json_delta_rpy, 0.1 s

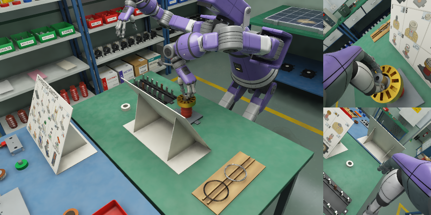R 445 -466 337, 0 0 -100, 97 25 0, 96, tips 15 -12 123, 21 106 124, 4 106 125, -13 107 122. L 460 5 136, -1 0 -100, -3 -100 0, 19, tips 15 -29 124, 24 -64 125, 7 -62 125, -10 -43 55. Base. Camera 1175 740 794, -49 -65 -58, -76 64 -7

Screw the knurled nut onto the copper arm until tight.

{"left": {"rotation": {"roll": 0.1, "pitch": -0.2, "yaw": -11.6}, "grip": 0.04}}
